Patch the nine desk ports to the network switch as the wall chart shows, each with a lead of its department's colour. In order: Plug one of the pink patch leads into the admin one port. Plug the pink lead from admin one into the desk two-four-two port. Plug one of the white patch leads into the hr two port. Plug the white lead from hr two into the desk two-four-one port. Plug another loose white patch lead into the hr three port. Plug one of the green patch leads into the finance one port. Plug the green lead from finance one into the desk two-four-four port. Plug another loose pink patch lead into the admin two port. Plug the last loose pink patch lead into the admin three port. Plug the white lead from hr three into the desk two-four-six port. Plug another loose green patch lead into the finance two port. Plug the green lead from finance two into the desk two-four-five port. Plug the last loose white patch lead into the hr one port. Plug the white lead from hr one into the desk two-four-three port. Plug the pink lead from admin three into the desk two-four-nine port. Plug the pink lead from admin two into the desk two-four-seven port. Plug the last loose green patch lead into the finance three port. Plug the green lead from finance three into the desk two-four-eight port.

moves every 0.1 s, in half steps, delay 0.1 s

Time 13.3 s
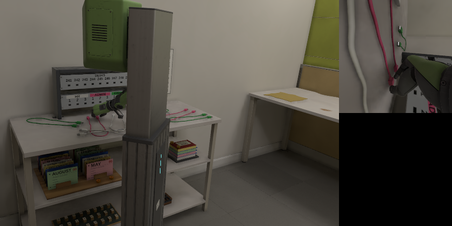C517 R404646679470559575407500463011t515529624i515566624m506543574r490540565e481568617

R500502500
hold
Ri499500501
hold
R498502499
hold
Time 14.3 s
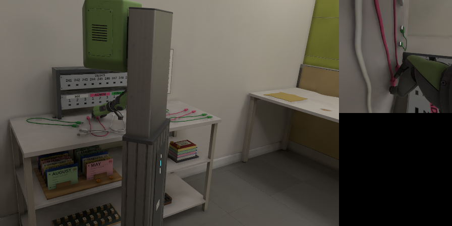C517 R404647679470558576407500463014t515526624i515568626m506543575r490540566e480568617

Rt500503501i500494500
Rt500504501i501493500
Rt500505500i501493500
Rt500506500i501493500
Rt500506500i501493500
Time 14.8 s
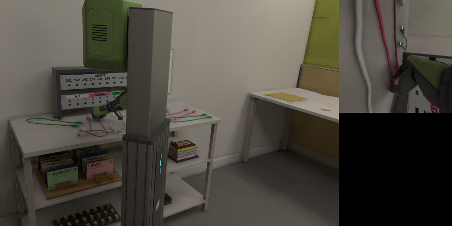C517 R404647679470558576407500463008t515530625i516561626m506543575r490540566e480568617

Rt500502499i500497499
Rt502515495i503484494m500500498r500500498
R500500500t503528488i505472486m500500497r500500497
Rt505536482i507466480m500500497r500500497
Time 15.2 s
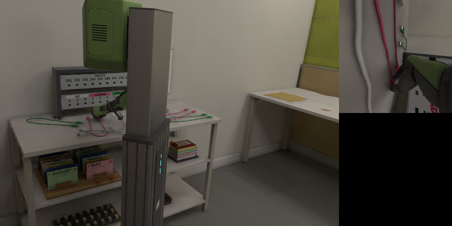C517 R404647679470558576407500463004t515532625i516558626m506544574r490540566e480568617

Rm500500497r500500497
R502496501t505535483i506465480m500500497r500500497
R506478502498496499500i507465480m500500497r500500497
R515460505497494497500m500500497r500500497
